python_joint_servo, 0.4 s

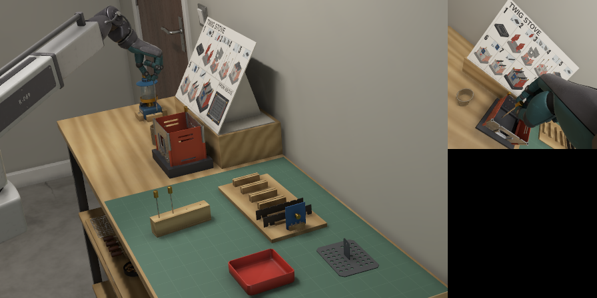R joints -23 98 210 -27 -72 48, 788 235 281, 0 0 -100, 92 -39 0, 0, tips 16 41 121, 24 62 123, 7 49 121, -8 29 64, -18 31 57. Torso joints 706. Base. Camera -549 -1551 964, 61 68 -39, 71 -69 -9
arm.servo_j([-0.395, 1.710, 0.210, -0.469, -1.260, 0.838])
arm.gripper.move(0.000)
arm.move_thumb(0.016, 0.041, 0.121)
arm.move_index(0.024, 0.062, 0.123)
arm.move_middle(0.007, 0.049, 0.121)
arm.move_ring(-0.008, 0.029, 0.064)
arm.move_little(-0.018, 0.031, 0.057)
torso.move(0.706)
base.move(0.000, 0.000, 0.000)

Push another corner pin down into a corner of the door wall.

arm.servo_j([-0.394, 1.696, 0.208, -0.469, -1.243, 0.849])
arm.move_thumb(0.016, 0.046, 0.120)
arm.move_index(0.023, 0.057, 0.122)
arm.move_middle(0.006, 0.048, 0.121)
arm.move_ring(-0.008, 0.030, 0.064)
arm.move_little(-0.017, 0.031, 0.059)
